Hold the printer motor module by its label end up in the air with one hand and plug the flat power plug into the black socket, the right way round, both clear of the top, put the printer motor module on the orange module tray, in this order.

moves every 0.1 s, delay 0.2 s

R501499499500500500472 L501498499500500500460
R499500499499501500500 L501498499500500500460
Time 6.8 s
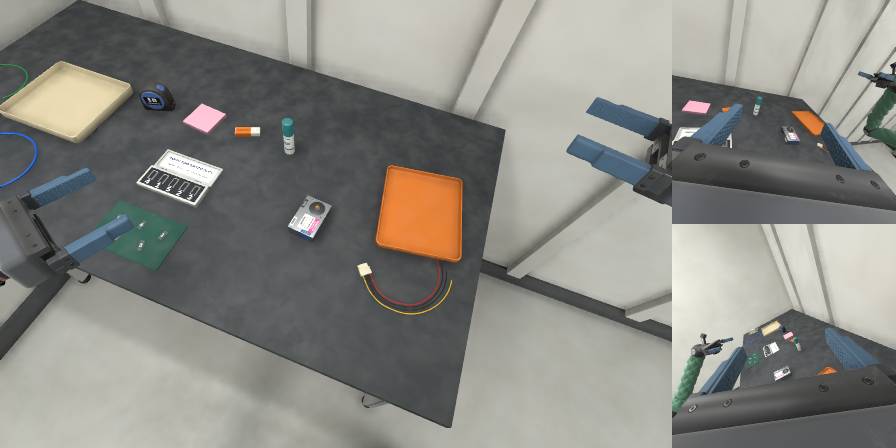C560 R580572331421507561561518577110e704662278 L429603319571507570570487430110e371673180

R496501500498503499500 L501499499500500500460
R490505500496506498500 L500499499500500500460
R485508501494509497500 L500499499500500500462
R480511502492512496500
R478512502491514495500
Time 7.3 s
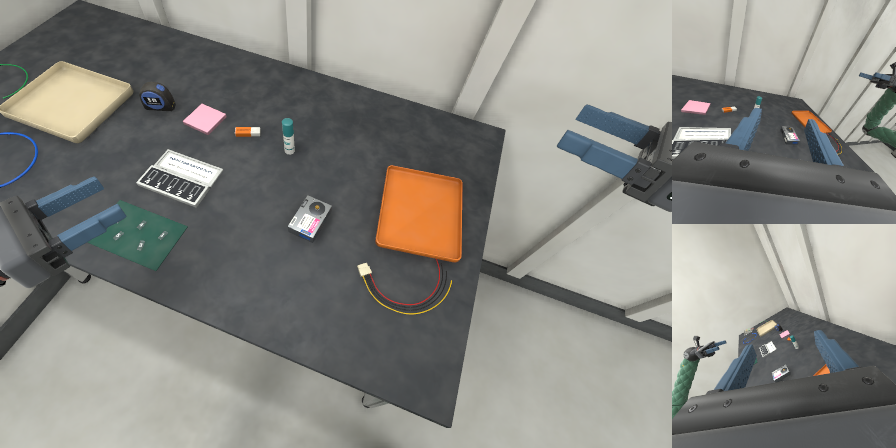C560 R576574332425511565566520572082e702660281 L429603319571507570570487430051e371672180

R477512501491515495500
R478512501491516495500
R478512501490516495500
R478512500490515495500
R478513500490514494500e461474529 L503499499
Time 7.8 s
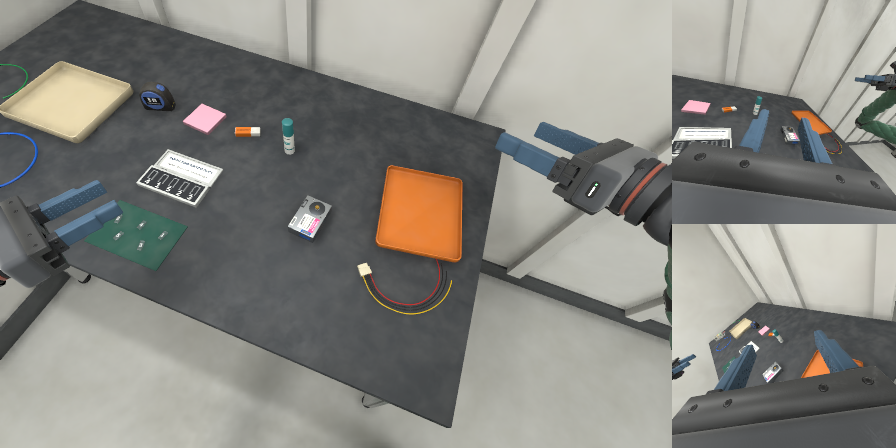C560 R563582334449531580586525545082e681650304 L429603319571507570570487430042e371672180

R478513500490514494500e472463525 L507501499500498501500
R479512500490515495500e476455522 L517505499498495501500
R480512499490515495500e475453519 L526510499496492502500
R479512499490515495500e473456518 L536515499494490503500
R478512499490515495500e472454515 L543520499492487503500e489476497
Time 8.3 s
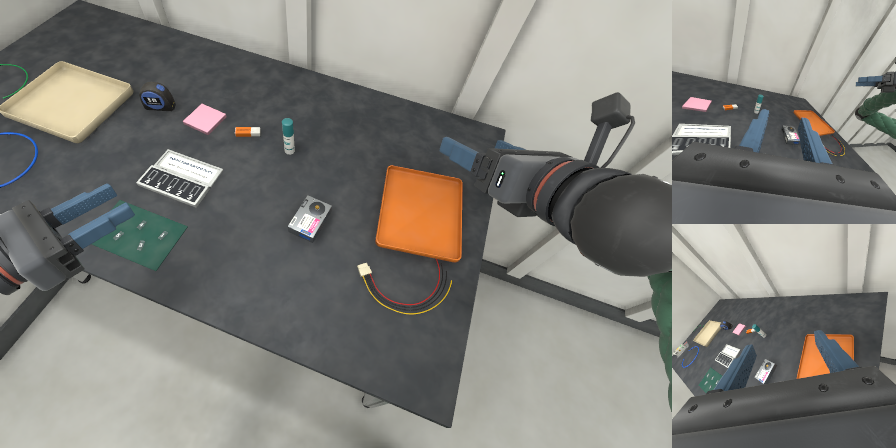C560 R551589335473548583596522518082e668634316 L434605319567509573574487434042e370671179

R479512500490514495500 L544521500492487503500
R482510499491512496500e487439505 L540518499494488503500
R483510499492511497500e490434500 L538517499494489502500
R482509498491513496500e482433499 L543518498493487503500
R479512497490514496500e471442499 L545521499492486503500
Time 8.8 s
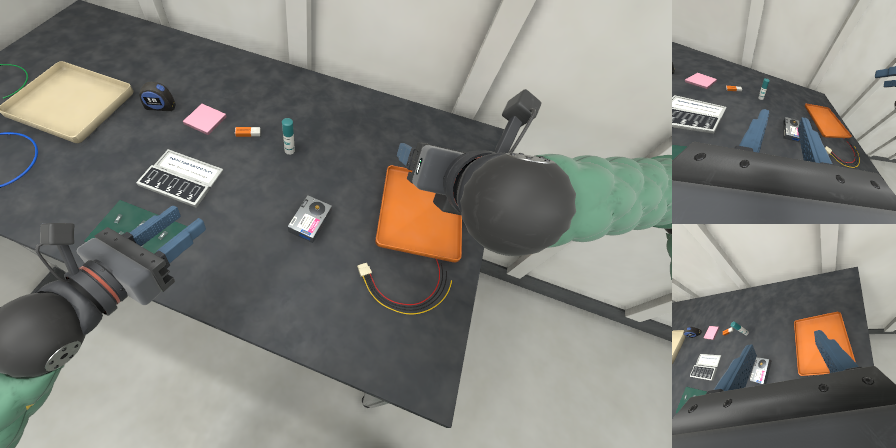C560 R539596336501564577598514487082e655598323 L456617319547523585588484455042e367664181

R481509498491513496500e471453499 L545521500492486503500
R486507498493510497500e475466498 L546521499492486504500
R492504498495506498500e484478498 L548521498492486504500
R497501498e490488498 L548521497492486503500
R499499499499501500500e496496500 L547521497492485503500
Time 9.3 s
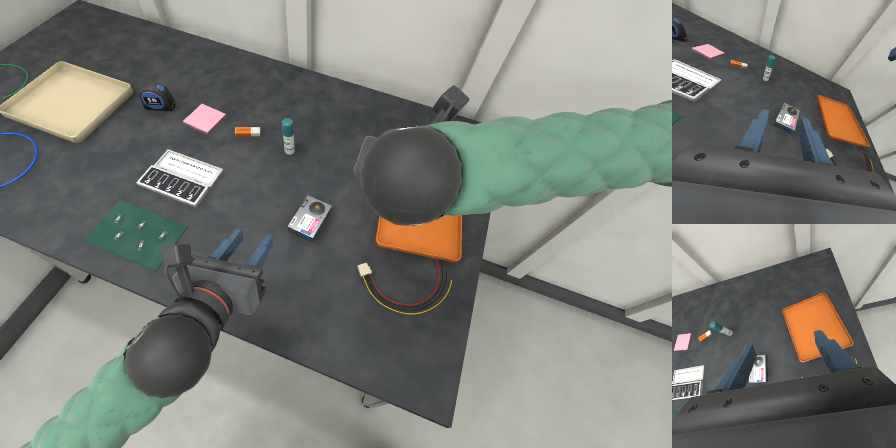C560 R530602336520573565594505466082e642574322 L480629317523538590597485482042e383680212

L547522497492485504500
L547522497491486504500e545505562
R501499498 L547522497491486503500e533482562
L546521497492486503500e525465562
L544520496492486503500e524459560
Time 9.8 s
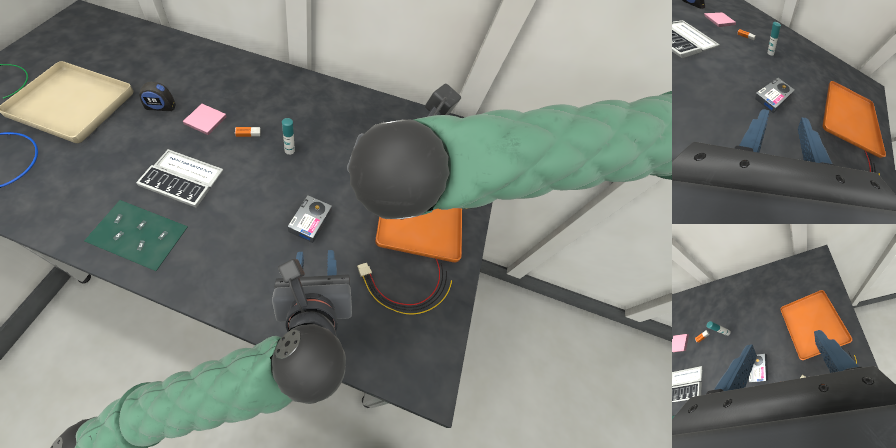C560 R529602336521574564593504465082e641572322 L505642315496551586599491510042e407684245

L533514497493490503500e512449548
L522509498495494502500e496438535
L514506498496496500500e490434526
L512505497497496500500e495437523
L513505497497496500500e501443521
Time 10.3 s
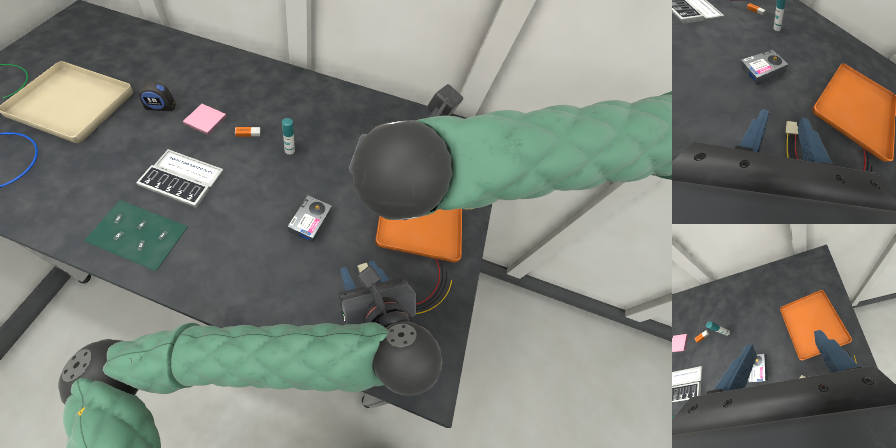C560 R530602336521574564593504465082e641572322 L521649314479558579596497527042e413654270

L514505498497496500500e507452519
L514505498496496501500e511456519
R500499499 L510504498e509470512
L504501499499499500500e501489503
hold
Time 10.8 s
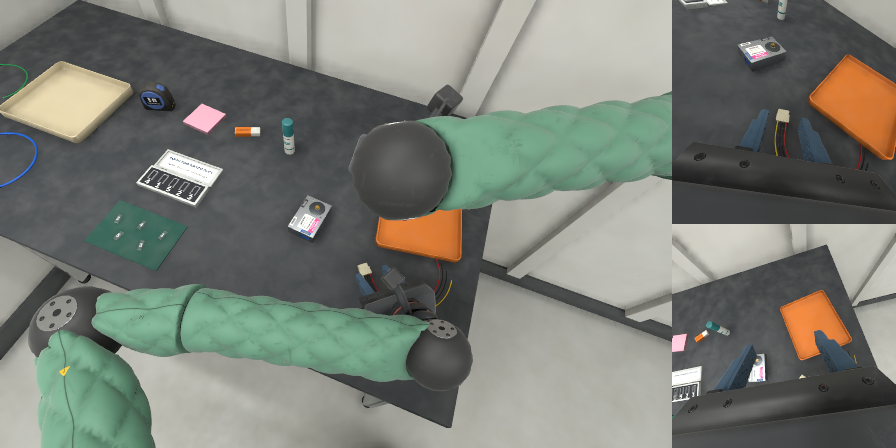C560 R530602336521574564593504465082e641572322 L527653313473561574594500534042e419628281

hold
hold
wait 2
R500497498 L501497498
hold
hold
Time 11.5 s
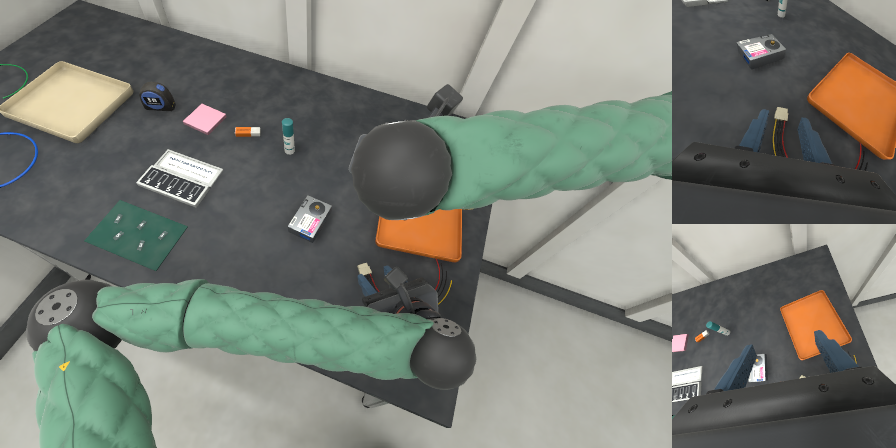C560 R530602336521574564593504465082e641572322 L527653313473561574594500534042e419628281

R500499498
hold
hold
L498503502e495495497
L497508505e491490496
L495513509e492485496
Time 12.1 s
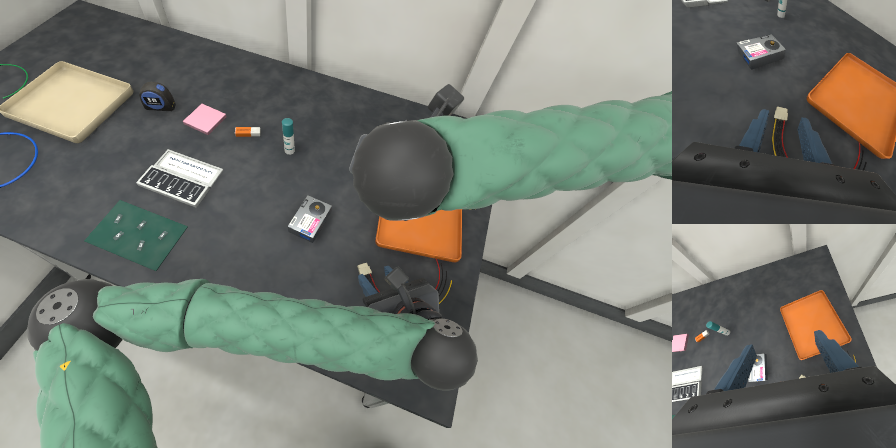C560 R530601335521574564593504465082e641572322 L528653313473561574594500534042e419628281

L494517510e492483496
L495516509e491487496
L497511506499500499500e495489497
L498507502e497490498
L499504500e498490499
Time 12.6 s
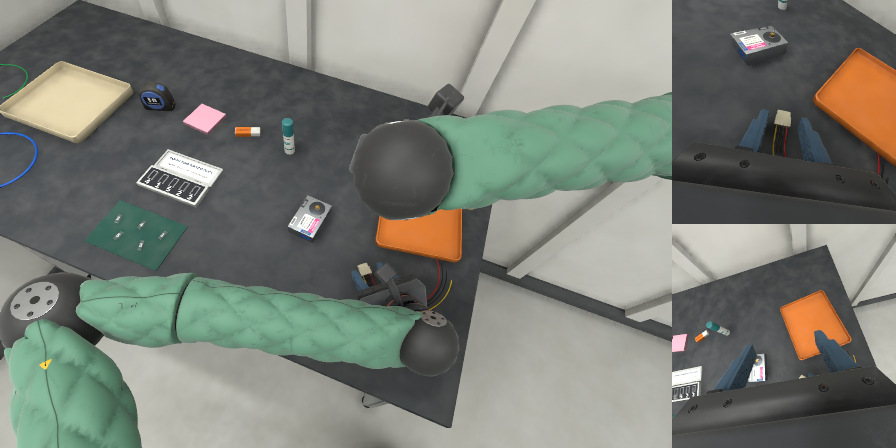C560 R530601335521574564593504465082e641572322 L525661318473561574594500534042e416620280

Le499496499
hold
hold
L500499499500500500460
L500499499500500500460
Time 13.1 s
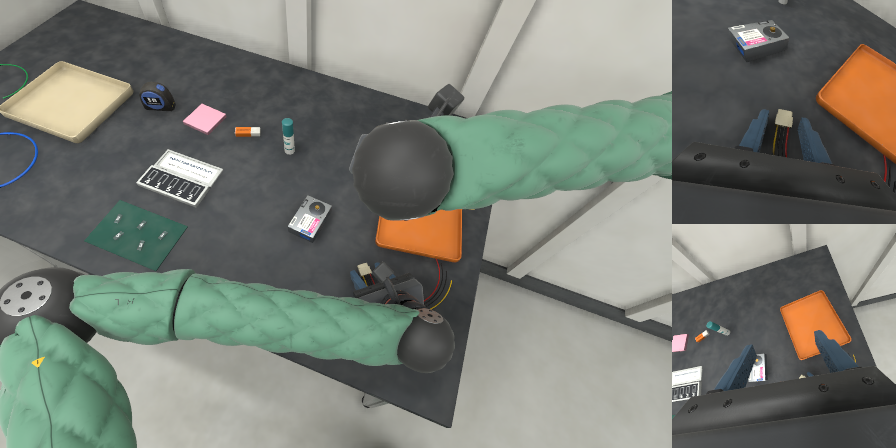C560 R530601335521574564593504465082e641572322 L525662319473562574594500535042e416616280

L500498499500500500460
L500498499500500500474
hold
L500499499
hold
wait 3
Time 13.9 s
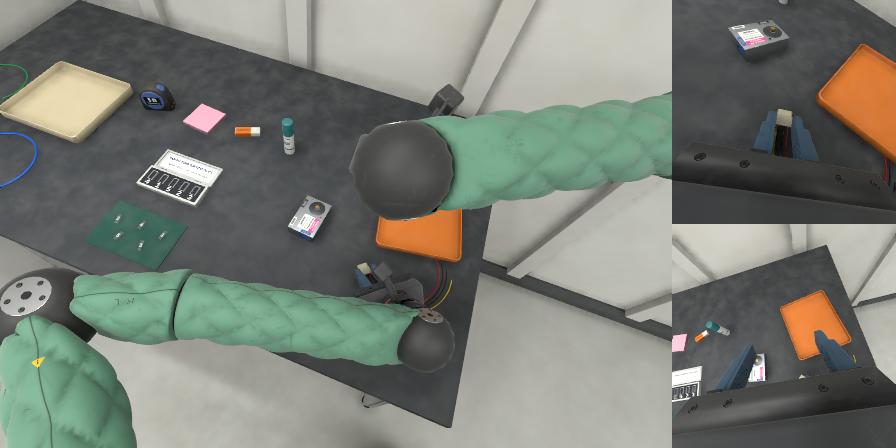C560 R530601335521574564593504465082e641572322 L525662319473562574594500535022e416616280

L500493499e498493499
L499487499e498480500
L497478498500500499500e497460497
L493472497499500497500e489453490
L483469494498499493500e474464477
R499498498 L473472491496498489500e459488465
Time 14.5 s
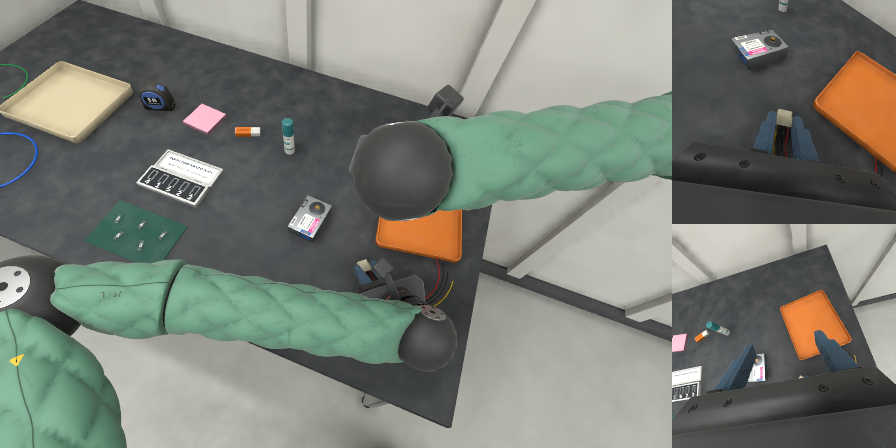C560 R530602335521574564593504465082e641572322 L524656319473562574594499534022e416606280

L464477490495498485500e449504453
L459479489495497483500e443509444
L457481488495497482500e446520439
L458481488495497483500e450521437
L459480489495497483500
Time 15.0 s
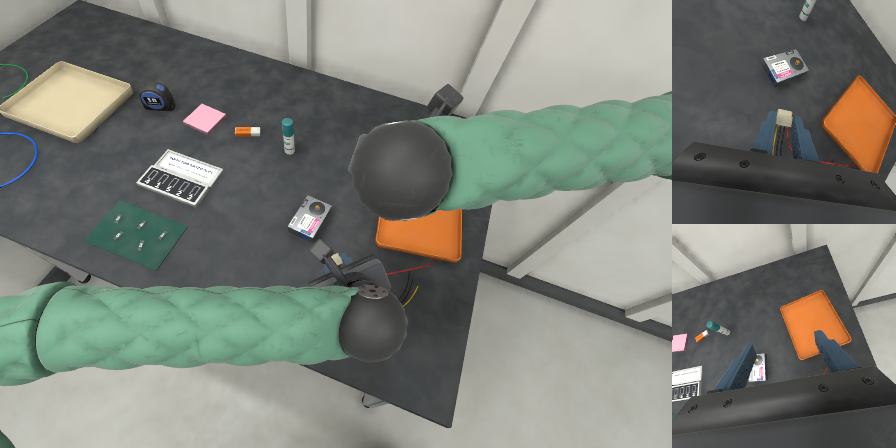C560 R530601335521574564593504465082e641572322 L505643314489574566589477540022e388600254

L459479488494498482500
L459479488494498482500
R501500500 L458479489495497482500e471506432
R498504500e497494499 L460480489495497483500
R493510500e493485497 L460479489494498482500
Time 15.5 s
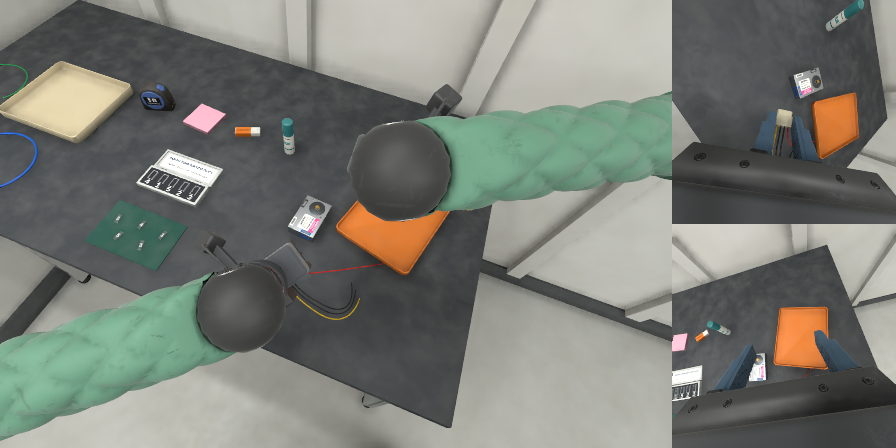C560 R529601335521574564593504465082e641572322 L484633309510581558577457547022e369605226

R484519499499501500500e483475495 L460478488494498482500
R476528500e471467492 L459478489495497483500
R470534500499502500500e462463491 L458478489495497483500
R468537500498502500500e455469492 L460479489494497482500
R468539501498502500500e454491500 L462479489494498483500
